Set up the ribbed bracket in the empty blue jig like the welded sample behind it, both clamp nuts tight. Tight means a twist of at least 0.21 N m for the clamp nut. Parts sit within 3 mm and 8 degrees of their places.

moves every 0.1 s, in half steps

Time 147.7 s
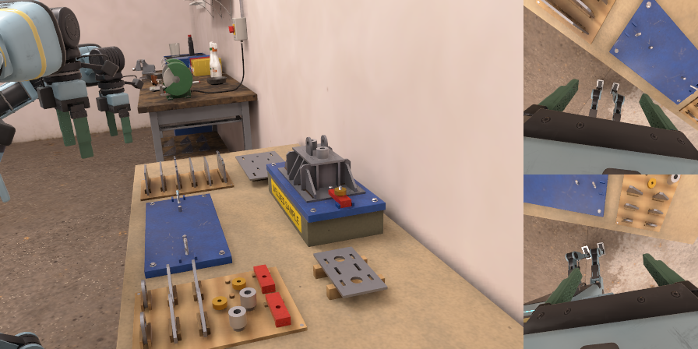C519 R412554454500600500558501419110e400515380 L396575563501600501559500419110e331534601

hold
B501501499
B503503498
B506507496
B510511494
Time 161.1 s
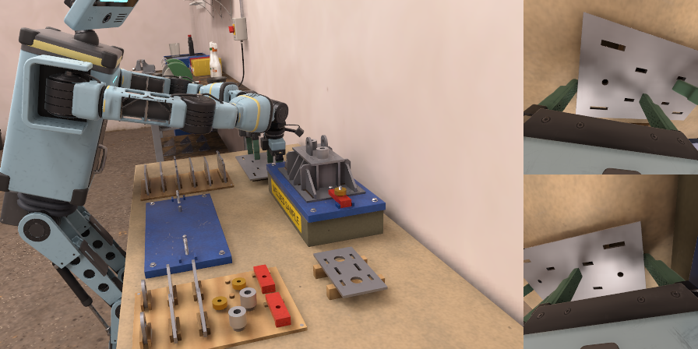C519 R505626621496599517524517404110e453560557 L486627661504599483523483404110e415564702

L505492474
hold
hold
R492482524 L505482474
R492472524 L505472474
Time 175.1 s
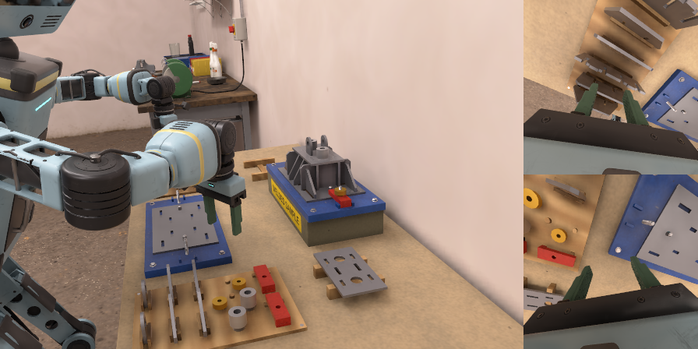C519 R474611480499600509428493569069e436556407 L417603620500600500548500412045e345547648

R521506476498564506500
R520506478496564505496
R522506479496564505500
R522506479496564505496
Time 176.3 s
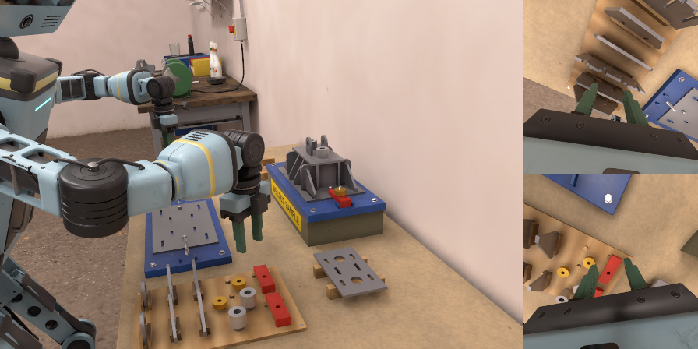C519 R488615465500600502563499578046e435558407 L417603620500600500548500412045e345547648

R522504479497564500500
R520508478497562500497
R519504479497558500500
R515508484497550500500
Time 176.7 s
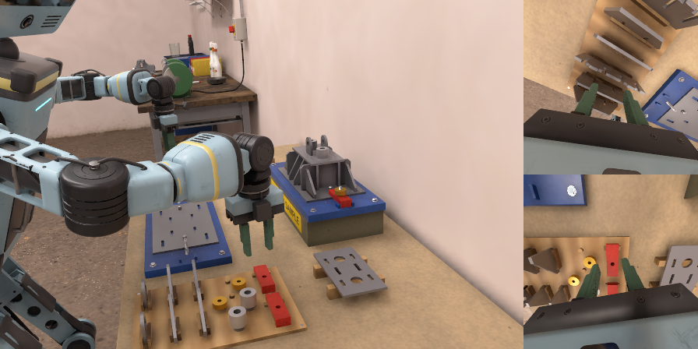C519 R493616460500600500592500540039e436558407 L417603620500600500548500412045e345547648

R511516489498532499500
R507526495498516499500
R501524498
R500516500
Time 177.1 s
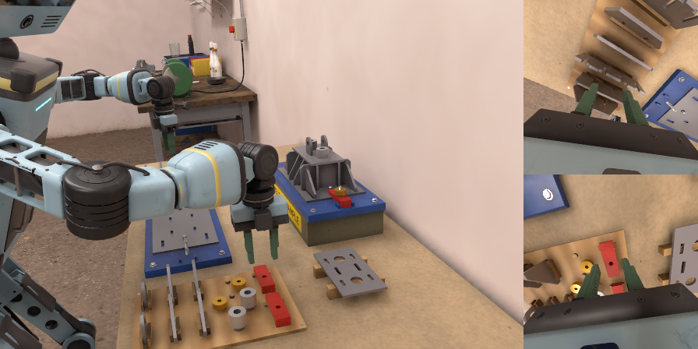C519 R494620459501600499597500525039e436560408 L417603620500600500548500412045e345547648

R500508500
hold
hold
hold
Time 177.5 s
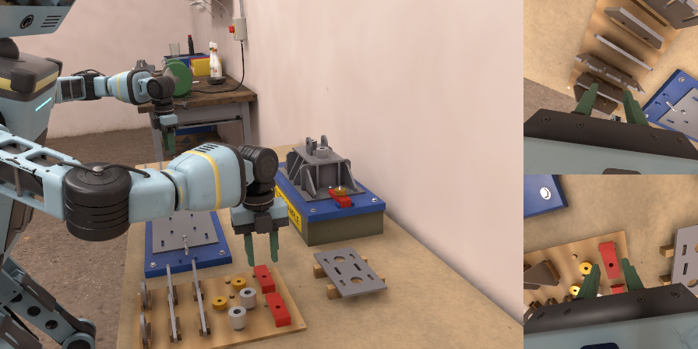C519 R494621459501600499597500525039e436561408 L417603620500600500548500412045e345547648

R498510499502500501500
R498522499
R498532499
R498538499
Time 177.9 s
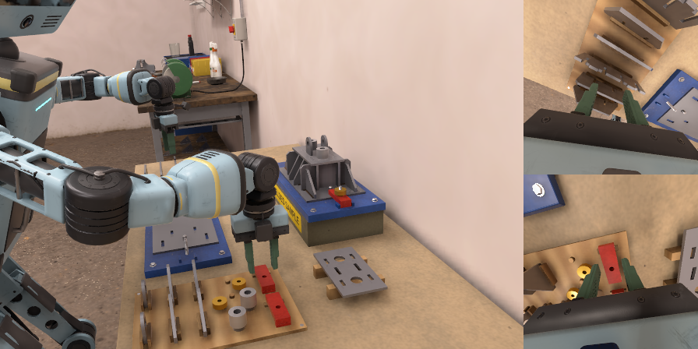C519 R494627459500600499597500525039e435563409 L417603620500600500548500412045e345547648

R498532499
R500520500
R500510500
hold
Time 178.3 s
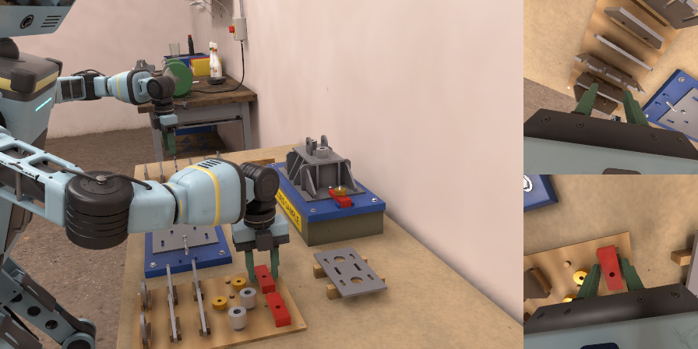C519 R494631459500600499597500525039e435565409 L417603620500600500548500412045e345547648

hold
R500500500500502500461
hold
hold
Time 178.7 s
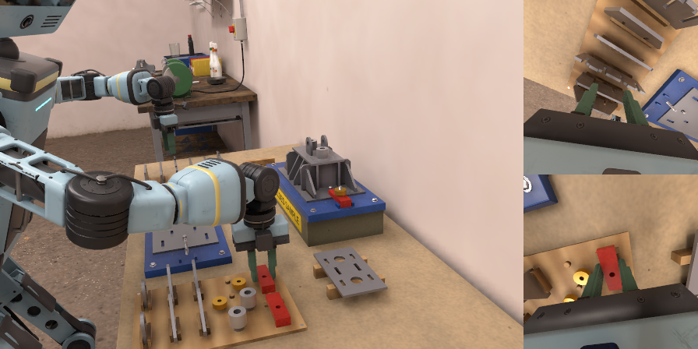C519 R494631459500600499597500524028e435565409 L417603620500600500548500412045e345547648

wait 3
R502486501
R500468503502498501500
R499442504500496500500
R493426509500490500500
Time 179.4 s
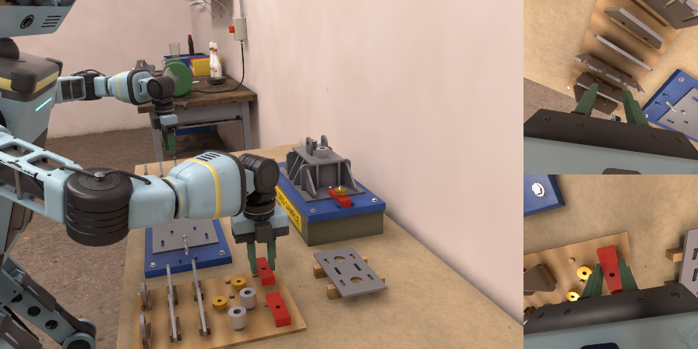C519 R494624459500600500597500526028e435562408 L417603620500600500548500412045e345547648

R478446534500470500500
R463478560500448500500
R456496575500438500500
R456496575500438500500
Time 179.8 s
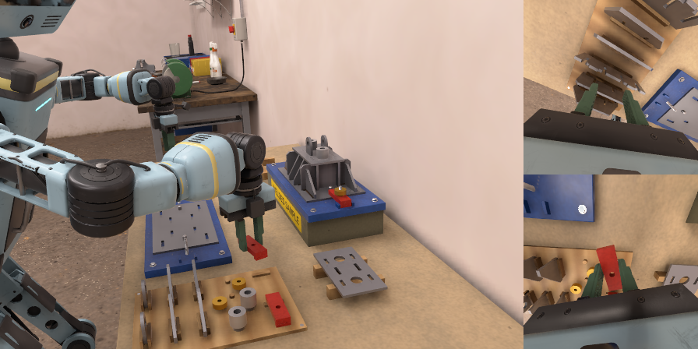C519 R487617470500600500583500556028e437560411 L417603620500600500548500412045e345547648

R456496575500438500500
R456494575500438500500
R456494575500438500500e513494538
R456494575500438500500e514494541
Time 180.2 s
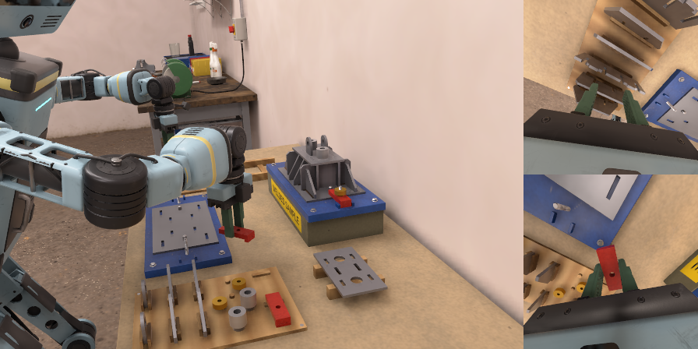C519 R477616487500600499547501588028e440560419 L417603620500600500548500412045e345547648

R455496574502438501500e513498545
R455498574502438501500e511500547
R458494574501438498500
R456494575501438498500
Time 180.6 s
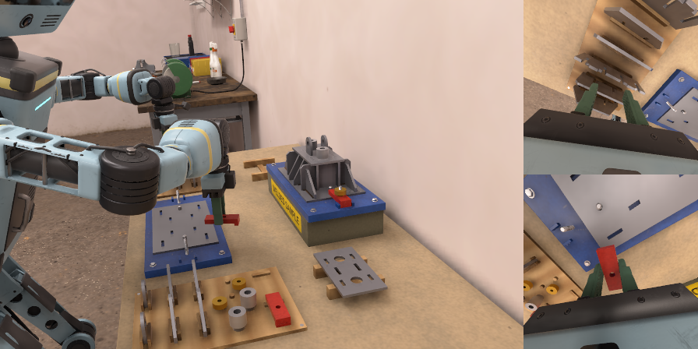C519 R467616503500600499501501600028e442560429 L417603620500600500548500412045e345547648

R455494574500438500500
R455496574500438500500
R458496574500440500500
R458494574500438500500
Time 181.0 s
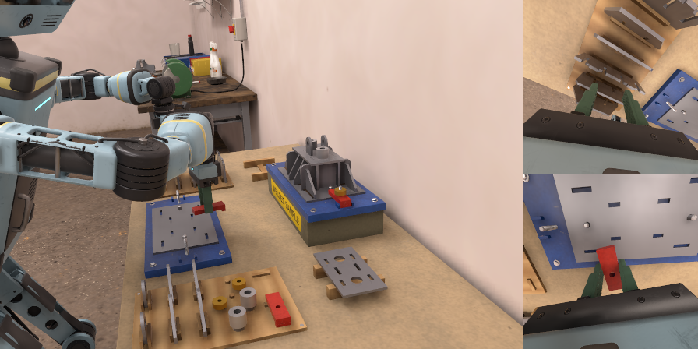C519 R457615519501600499455501589028e444559443 L417603620500600500548500412045e345547648

R455494574502438501500
R455496574503438500500
R455496574501438498500
R458494574500438500500
